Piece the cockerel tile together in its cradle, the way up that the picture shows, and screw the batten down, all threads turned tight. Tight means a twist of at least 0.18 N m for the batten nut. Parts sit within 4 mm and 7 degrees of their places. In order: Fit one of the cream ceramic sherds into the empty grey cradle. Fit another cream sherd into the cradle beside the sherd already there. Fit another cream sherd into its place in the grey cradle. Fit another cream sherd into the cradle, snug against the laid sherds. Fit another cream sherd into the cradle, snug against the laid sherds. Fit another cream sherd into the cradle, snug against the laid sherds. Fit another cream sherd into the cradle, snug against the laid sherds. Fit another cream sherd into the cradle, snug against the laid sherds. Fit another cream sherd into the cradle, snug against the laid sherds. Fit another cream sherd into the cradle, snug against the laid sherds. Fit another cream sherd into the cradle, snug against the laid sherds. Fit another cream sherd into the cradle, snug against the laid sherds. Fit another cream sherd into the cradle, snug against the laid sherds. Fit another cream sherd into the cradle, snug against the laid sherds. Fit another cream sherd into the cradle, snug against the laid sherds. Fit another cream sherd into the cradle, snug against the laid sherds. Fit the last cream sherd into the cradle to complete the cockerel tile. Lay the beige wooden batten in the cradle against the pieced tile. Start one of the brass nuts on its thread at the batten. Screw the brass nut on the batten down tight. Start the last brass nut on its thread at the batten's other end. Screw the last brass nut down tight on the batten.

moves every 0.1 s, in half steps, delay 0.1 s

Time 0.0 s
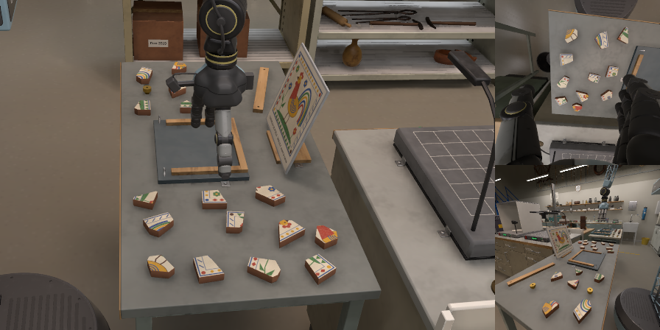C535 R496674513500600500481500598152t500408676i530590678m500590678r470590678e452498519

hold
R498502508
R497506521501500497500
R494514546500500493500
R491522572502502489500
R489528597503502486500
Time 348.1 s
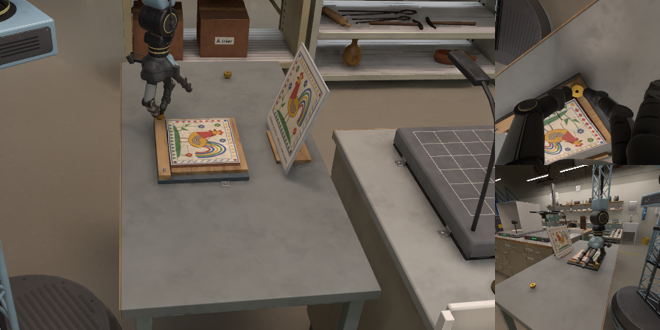C535 R453737650500600500562500579018t500478675i530625657m500520677r470626655e445553641

R500500500500614500500t500497503
R499500498500612500500t500499502m500500502
R499500498500612500500t500501500
R500500500500614500500t500502499m500498500
R500500500500612500500m500496498
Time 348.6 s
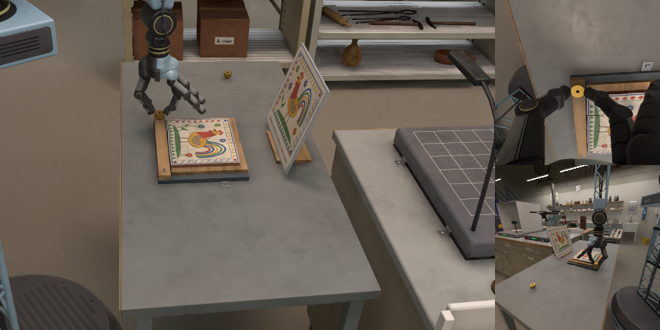C535 R453737650500600500598500481023t500476677i530625657m500522680r470626655e445553642

R500500500500604500500t500501499m500496497
R497500499500564500500m500497497
R498500501500522500500m500497497
hold
Rm500498500
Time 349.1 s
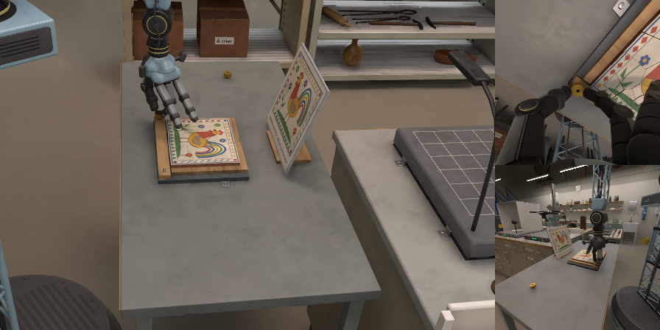C535 R453737650500600500568500427019t500477676i530625657m500520676r470626655e445552642

Rt500497500i500501499m500504502r500498502
R498500501500496500500t500494500m500509502
R500500500500488500500t500493500m500511502
R502498499500454500500
R502494499501416502500m500502500
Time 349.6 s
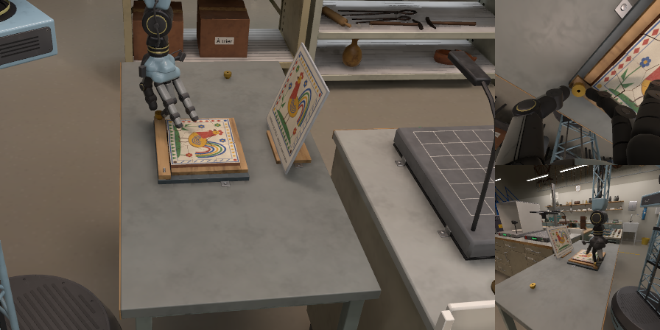C535 R453737650500600500575500434033t500472676i530624658m500528678r470625657e444552642

R499494498501400502500m500499500
R499498498500398500500
R502500499500398500500
R502500499500398500500
R502500499500398500500
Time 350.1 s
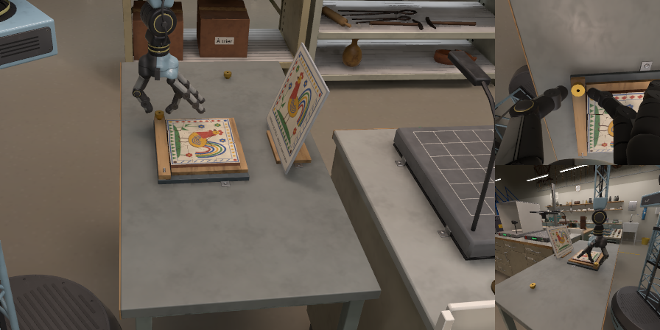C535 R453736650500600500597501523035t500470676i530624658m500529678r470625657e445552641

R500500500500398500500
R500500500500398500500
R500502500500400500500
R500510500500400500500
R500518500501406502500
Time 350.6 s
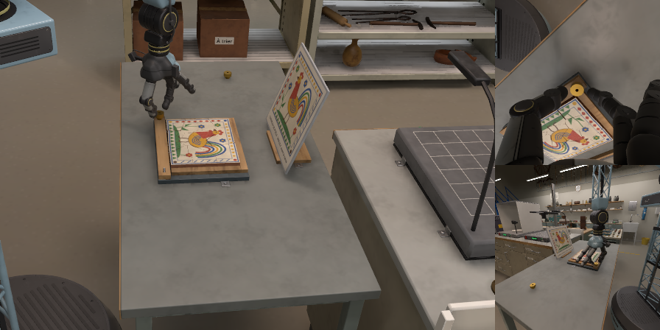C535 R453737650500600500535500594035t500470676i530624658m500529678r470625657e445553641

R500514500501442502500
hold
R500500500502498499500
hold
hold
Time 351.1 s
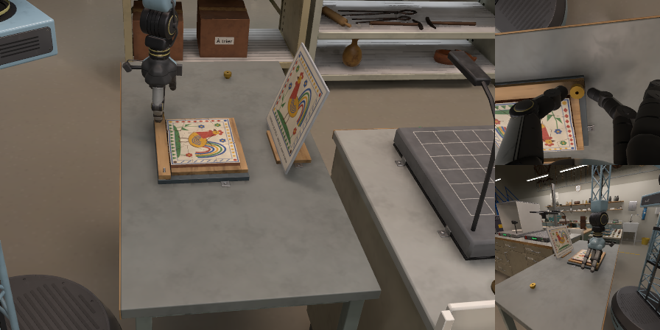C535 R453739650500600500499500600035t500470676i530624658m500529678r470624657e447554641

Rt500502500i500501499m500497500
Rt500506500m500494500
hold
Rt500506500m500494500
Rt500501500m500494500
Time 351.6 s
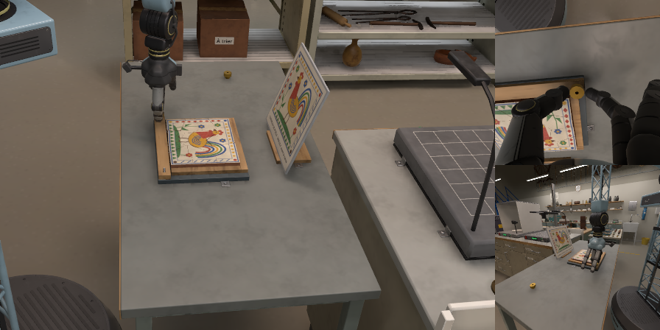C535 R453739650500600500500500600026t500474676i530623659m500523678r470624657e447554641

Rm500498500
Rt500511496i500500499m500485494r500497503
Rt500522492i500497503m500470486r500493506
Rt500529487i500494505m500460478r500493506
Ri500493506r500492506
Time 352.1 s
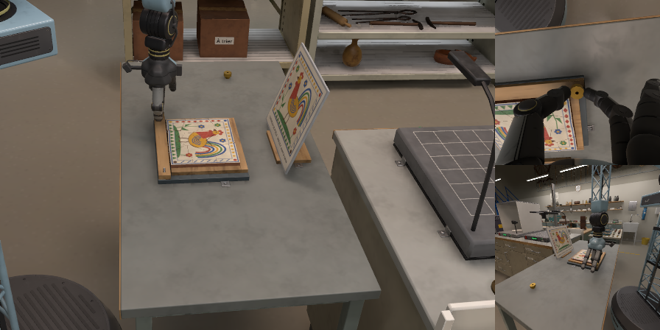C535 R453739649500600500500500600020t500476676i530618663m500520678r470619662e447554641

Ri500492506r500492506
Ri500493505m500460479r500492506
Ri500496503r500492505
R500498500500506500500r500492505
R498498501498536501500r500493504
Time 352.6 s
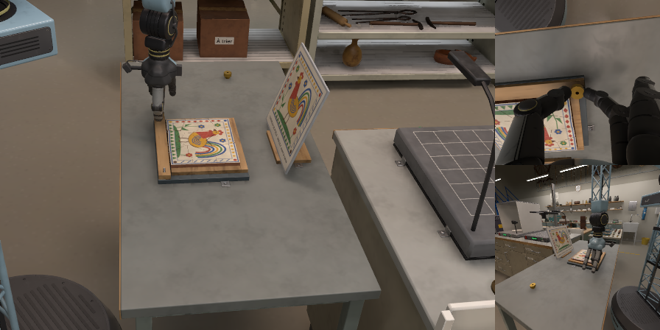C535 R453739649500600500502500600020t500477676i530608670m500520678r470607670e447554641

R498498501498570501500r500492504
R500498500500586500500
R498498501499582498500i500499500r500494503
R498498501500550500500r500494503
R498498501500516500500
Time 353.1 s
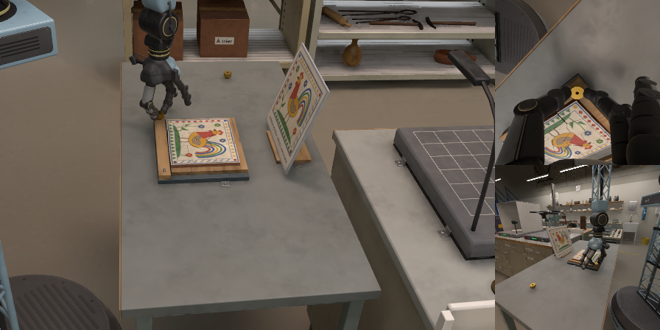C535 R453739649500600500561500579020t500477675i530607671m500520678r470597675e446554642

R498498501500502500500t500527488i500495503r500497501
Ri500493504
hold
hold
R498498501500528500500i500497501
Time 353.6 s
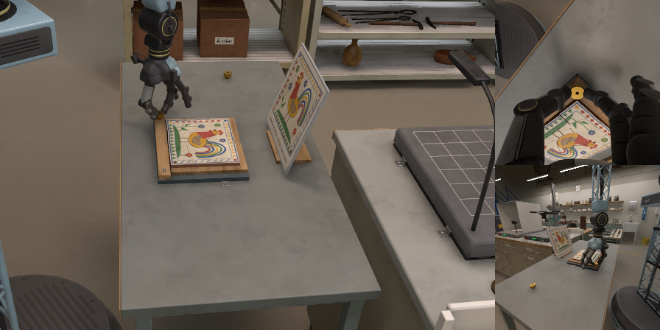C535 R453739649500600500562500578020t500477675i530601674m500520678r470594676e446554642

R498498501500552500500
R498498501500538500500i500497501
R498498501500514500500i500497501
hold
hold
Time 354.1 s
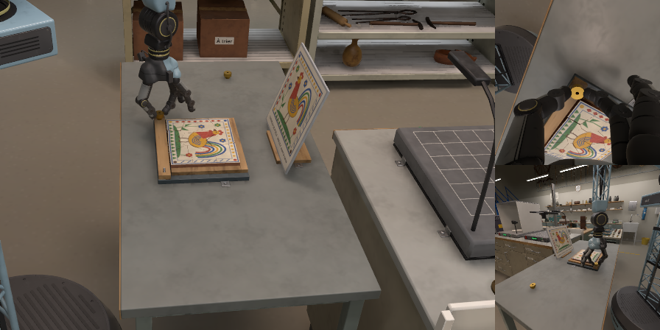C535 R453739650500600500580500560020t500477675i530596676m500520678r470594676e446554642

R498498501500528500500
R498498501500552500500
R500498500500538500500
R500498500500514500500
hold
